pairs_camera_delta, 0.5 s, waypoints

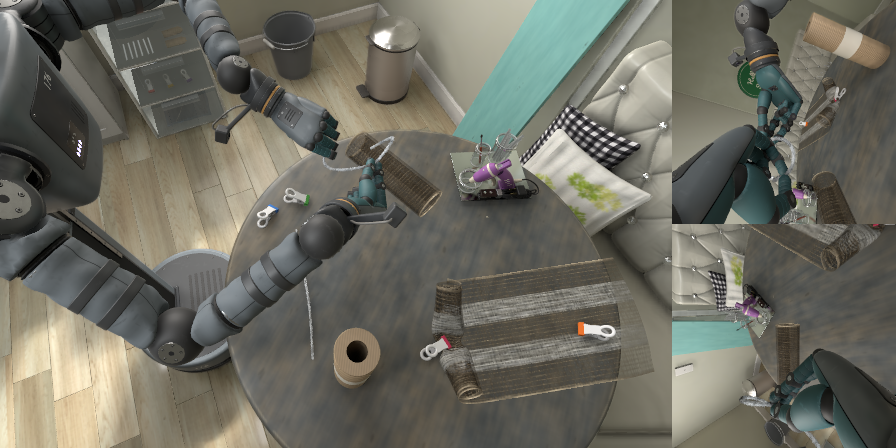R 68 -100 696, 12 -85 51, 50 49 71, 0, tips 15 35 126, 24 48 125, 7 51 126, -10 43 56, -22 41 51. L -7 -140 747, 62 27 74, -55 -53 65, 0, tips 18 -36 106, 19 -51 108, 7 -45 63, -10 -43 56, -22 -42 51. Camera 1595, 0 -46 -89

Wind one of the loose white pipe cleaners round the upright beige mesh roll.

R: position x=-25 y=+10 z=+11 rotation rx=-10.4 ry=-12.5 rz=-12.3 thumb thumb_x=+1 thumb_y=+19 thumb_z=-7 index index_x=-2 index_y=-7 index_z=-2 middle middle_x=-1 middle_y=-7 middle_z=-4 ring ring_x=+0 ring_y=-1 ring_z=+0 little little_x=+0 little_y=+0 little_z=+0 | L: position x=+25 y=-9 z=-12 rotation rx=+17.8 ry=+20.7 rz=+20.6 grip=+1 thumb thumb_x=+1 thumb_y=-12 thumb_z=-6 index index_x=+3 index_y=+11 index_z=-8 middle middle_x=+0 middle_y=+0 middle_z=+0 ring ring_x=-1 ring_y=+0 ring_z=+1 little little_x=+1 little_y=+0 little_z=+0
